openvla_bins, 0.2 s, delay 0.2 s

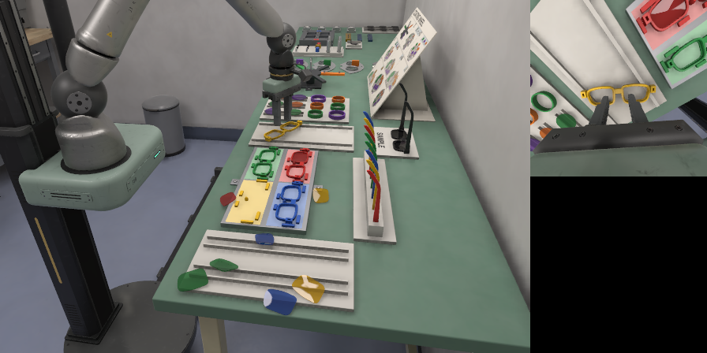R 49 -166 1175, 3 86 52, -67 40 -62, 34. Camera 522, -3 -86 -51

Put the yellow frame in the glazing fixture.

128 136 133 127 127 130 80
